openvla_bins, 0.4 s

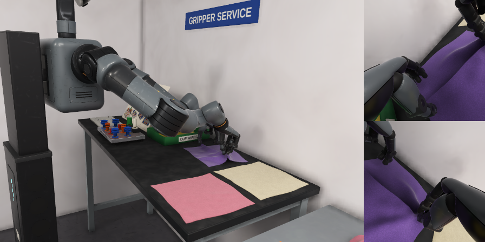R 197 133 1205, -3 97 26, 84 -11 53, 0, tips 16 32 122, 23 45 123, 6 42 122, -14 43 56. L 130 100 1364, -4 97 23, -96 2 -27, 63, tips 17 -7 123, 27 -86 125, 6 -86 125, -13 -41 67. Base. Camera 452, 4 -97 -24

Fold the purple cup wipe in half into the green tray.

128 128 128 128 128 128 0 128 128 128 128 128 128 128 128 128 128 128 128 128 136 130 128 128 128 165 128 128 128 128 128 128 128 128 128 128 128 128 128 128 128
